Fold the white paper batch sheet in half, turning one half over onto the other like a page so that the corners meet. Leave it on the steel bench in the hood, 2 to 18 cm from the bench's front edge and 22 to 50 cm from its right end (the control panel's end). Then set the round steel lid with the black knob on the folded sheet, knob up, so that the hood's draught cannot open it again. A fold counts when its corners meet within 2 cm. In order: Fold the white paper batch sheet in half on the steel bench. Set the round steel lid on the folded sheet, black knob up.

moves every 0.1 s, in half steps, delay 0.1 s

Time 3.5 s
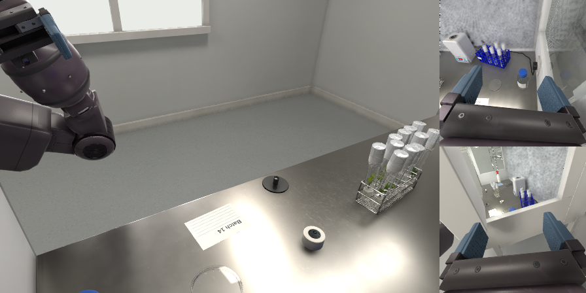C532 R361524265597508521521496402094e283595223 L439527337560529426420527446094e420592405

hold
L505504504
L514510509
L530518517
L542528524
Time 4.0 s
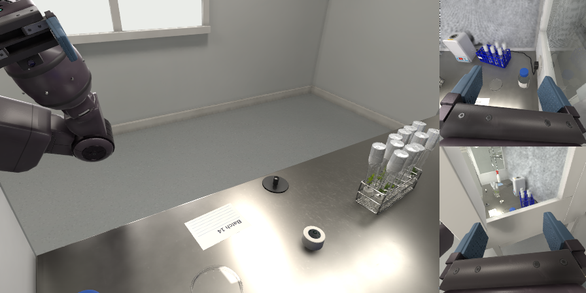C532 R361524265598508521521496402094e283595223 L441528338560529426420527446094e419594406

L557538531
L569546538501500503497
L572550541504500506500
L569552538507498509496
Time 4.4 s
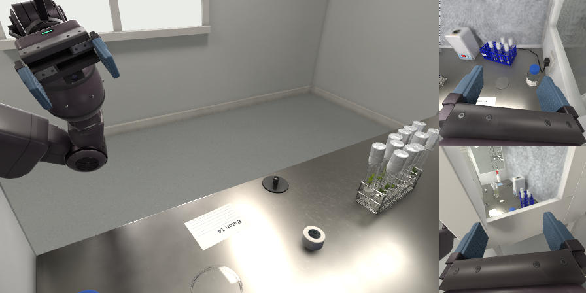C532 R361524265598508521521496402094e283595223 L454537345559531426420527447091e413603406

L559548532510498512500
L550546527515498518494
L539546523519498524500
L531544520521498529495
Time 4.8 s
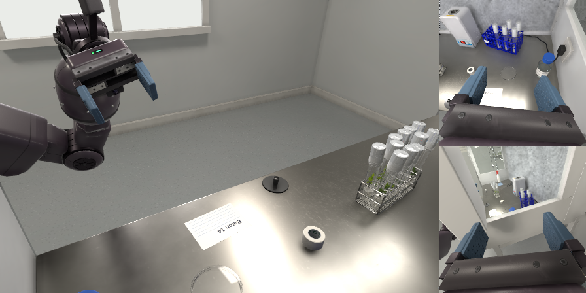C532 R361524265598508521521495402094e283595223 L466547351556544429417522448081e409604410

L529548521523496532500e508470520
L530554524521496531495
L534562525520496528500
L540568525518496526495e492470533
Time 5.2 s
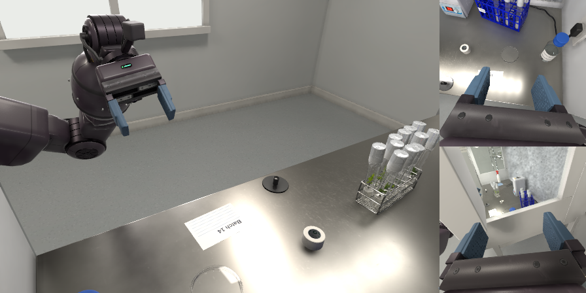C532 R361524265598508521521496402094e283595223 L472558356545565439415512449071e410598414

L551576525518494521500e491464537
L559582524517494519500e500474519
L563584521515496518500
L565584519512496515500
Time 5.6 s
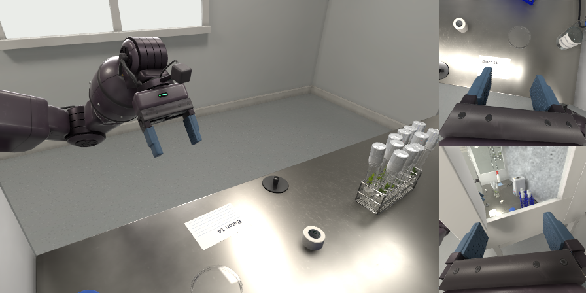C532 R361524265598508521521495402094e283595223 L483575361535579450415504447066e409593420

L560576517510496512500
L550564514509498510497
L539546510506498506500
L528532506505498504497
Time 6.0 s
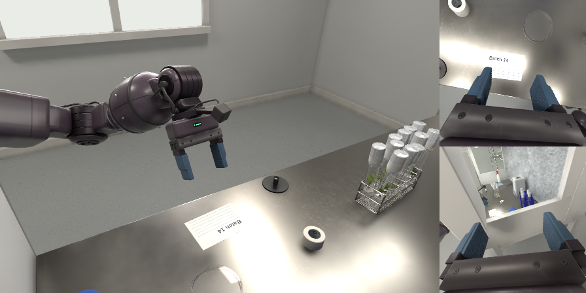C532 R361524265598508521521495402094e283595223 L495590365528585456416500446066e412591418

L514518503503498503497
L506506502502500501500
hold
hold
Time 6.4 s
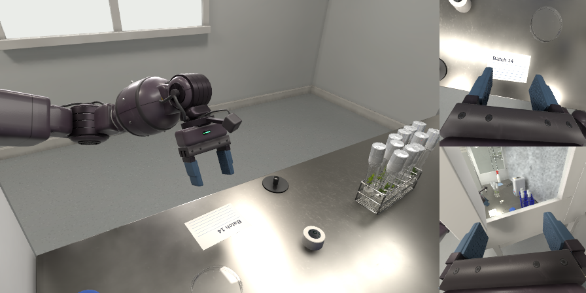C532 R361524265598508521521495402094e283595223 L497594365527587458416500446063e413590417

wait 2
R501504498 L500504500
R504520495502500501500e503518492 L501518498502500501500e495468530
R505538493504500501500e512534483 L501534496e492442550
R504542495e525542477 L499540496e492442546
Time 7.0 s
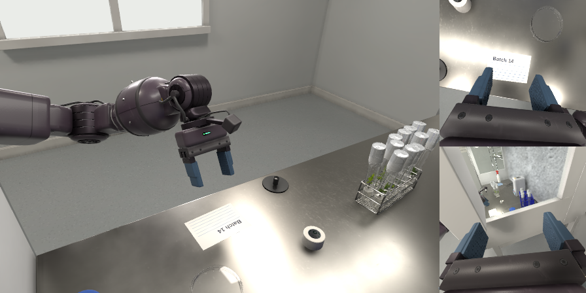C532 R362525265597508521521496402094e283596222 L498595365527587459416500446063e413587419

R499526502498500499500e529526479 L499526496e492452529
R494502511e523502485 L499506502496500499500e493454521
R492490510496500499500 L499494502e495466513
hold
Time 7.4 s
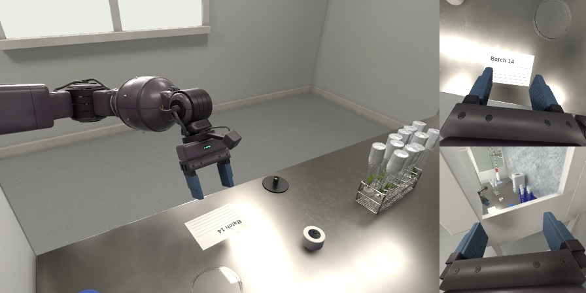C532 R362532265597508521521496402094e288602218 L498601365527587459416500446063e411576427

L500502500
hold
R500500500
L501506496
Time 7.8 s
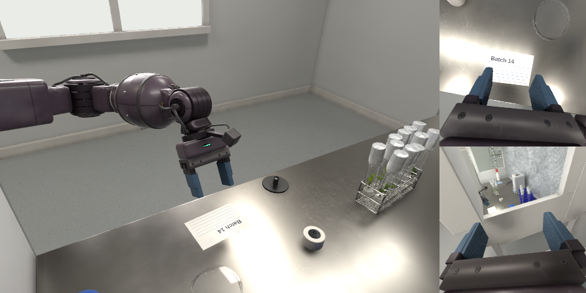C532 R362531265598508521521495402094e287601218 L498601365527587458416500446063e411574427

L508518490
L516536480
L521548471
L524556468500498500500
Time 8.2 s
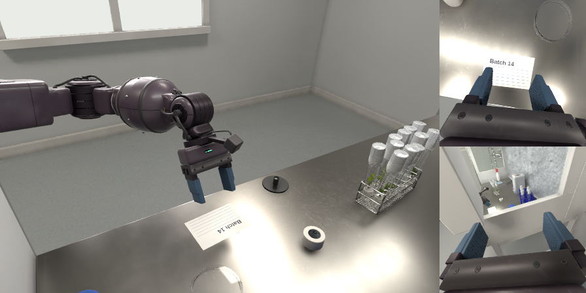C532 R361531265598508520521495402094e287601218 L499604363527587458416500446063e412575426

L524560470
L519554477
L512544483
L506528489
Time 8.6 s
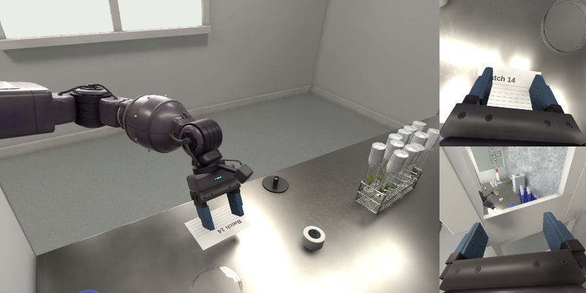C532 R361531265598508520521495402094e288601218 L504616357527587458416500445063e417579420

L503518497
L501510498
L500504500
hold
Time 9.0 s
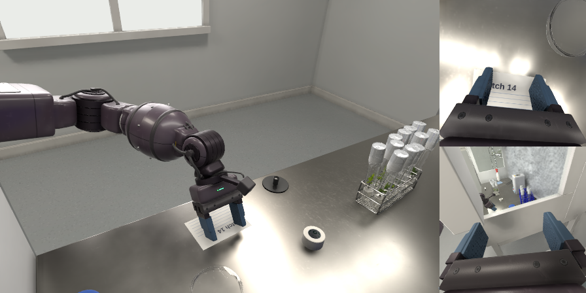C532 R361531265598508520521495402094e287601218 L505621355527587458416500445063e418580419

hold
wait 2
L500502500
L500504500
L500504500
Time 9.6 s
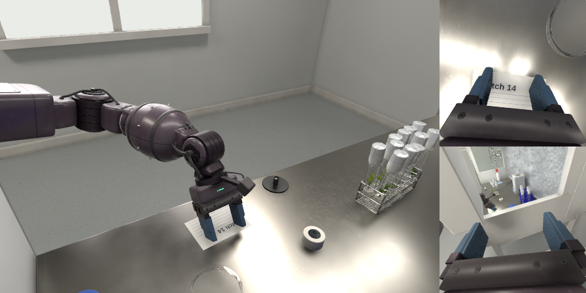C532 R361531265598508520521495402094e287601218 L505621355527587458416500445063e418580419

L500504500
hold
L495504507
L493504514500502500500
L483504528
L477504541500504500500
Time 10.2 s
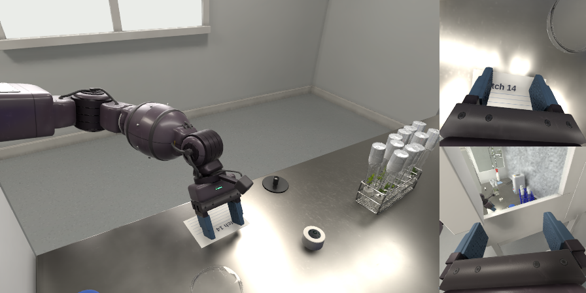C532 R361531265598508521521496402094e287601218 L503621357527587458416500446063e417581420

L472504549500506500500
L468504552500506500500
L468504552500506500500
L472504549
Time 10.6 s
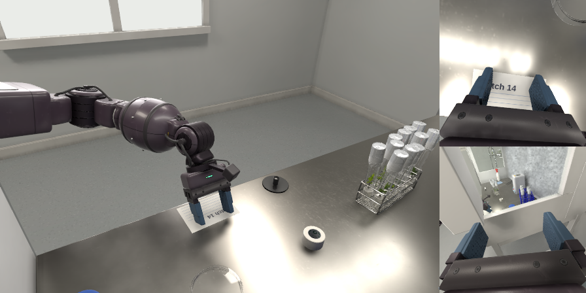C532 R361531265598508521521495402094e287601218 L497621367526586457414500449063e410581426

L477504539500504500500
L483504528
L493504514
L498504506
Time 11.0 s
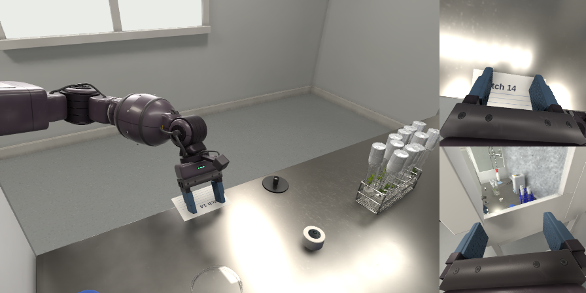C532 R361531265598508521521495402094e287601218 L493621374525586456413500451063e404582431

hold
hold
L499494504497498501495
L497486509494496500490
L493476519485490501493
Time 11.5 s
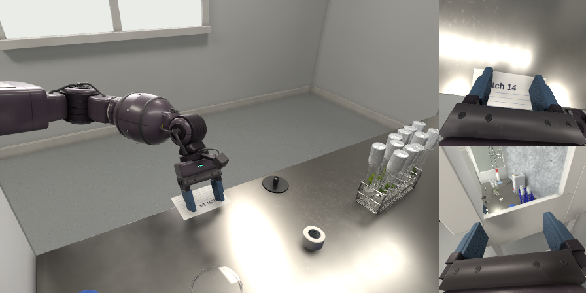C532 R361531265598508521521496402094e288601218 L493620375525586455414499450063e403582432

R500500500 L490474526476482506490
L488480534467476509500
L487490536460474511496
L488496540457472514500
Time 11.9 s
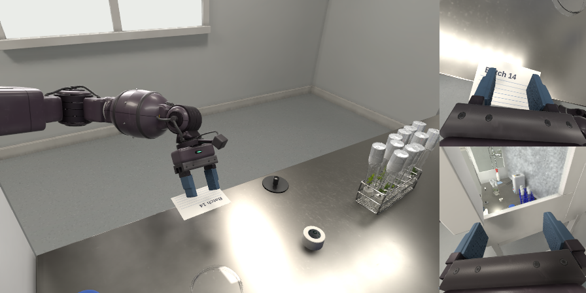C532 R361531265598508520521495402094e288601218 L491616381528577443422484440049e397585435

L488498540454470515496
L487500542454470515500
L486500544456470516500
L488500540456472516500
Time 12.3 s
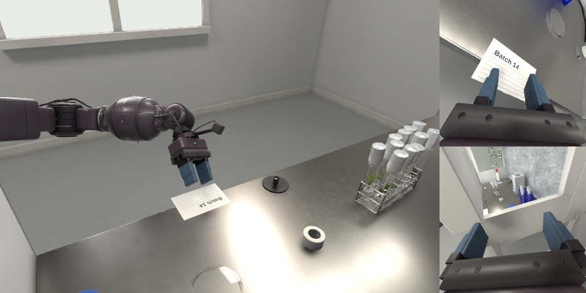C532 R361531265598508521521495402094e288601218 L488615390535559427439455435045e388596436

L489502536454474515497
L494506530453478517500
L497510520452482521500e488550474
L500516511451486523500
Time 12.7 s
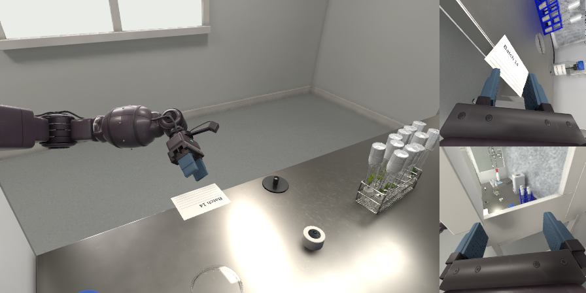C532 R361531265598508521521495402094e288601218 L486616397543538418458428445042e380605434

L504520508449488522500
L505518504450490520500
L506520502452492521497
L509516493462492518497
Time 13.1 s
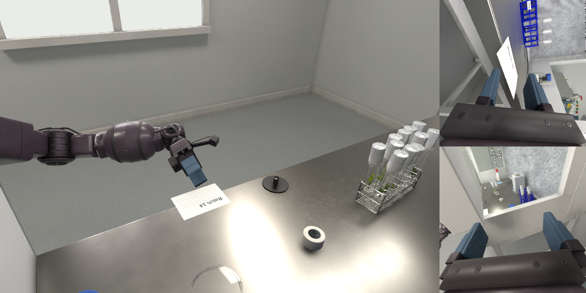C532 R361531265598508520521495402094e288601218 L487620398546513412476407473042e380615427

L515512482472494513497
L519506471482496508500
L522504463
L518500468497500501500
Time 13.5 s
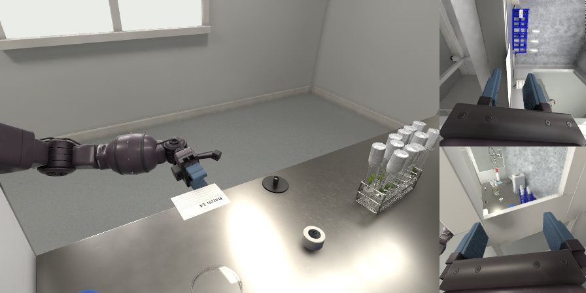C532 R361531265598508520521495402094e288601218 L490622393549501413485402491039e381620422

L513500477
L506500489
L503500497
hold
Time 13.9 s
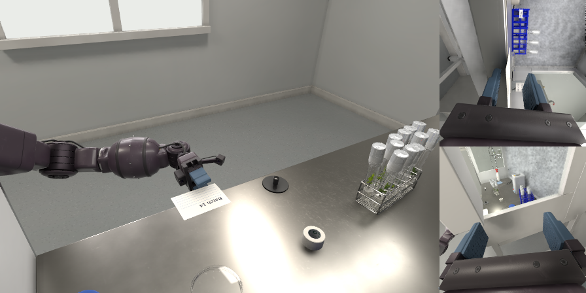C532 R361531265598508520521495402094e288601218 L492622389549501413485401491039e384621420

hold
L500500500
L500500500501498498500
L501500498501496498500
L504500495
L505500491
